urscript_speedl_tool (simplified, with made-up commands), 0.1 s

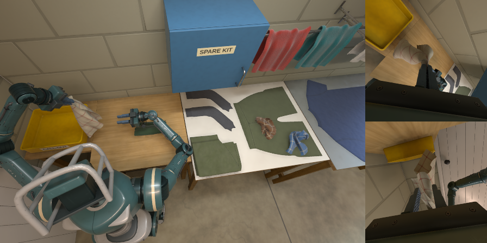R -376 897 511, -99 3 -14, 14 1 -99, 30. L -534 664 476, 16 87 46, 72 -42 55, 2. Base. Camera 1080, 2 87 49, 100 -2 0

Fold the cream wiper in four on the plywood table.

right: speedl(in_tool([-0.004, -0.081, 0.100, -0.38, -0.01, -0.02]), a=5)
right: rq_move(192)
left: speedl(in_tool([0.002, -0.003, -0.005, 0.00, 0.00, 0.00]), a=5)
left: rq_move(255)
set_base([0.000, 0.000, 0.00])
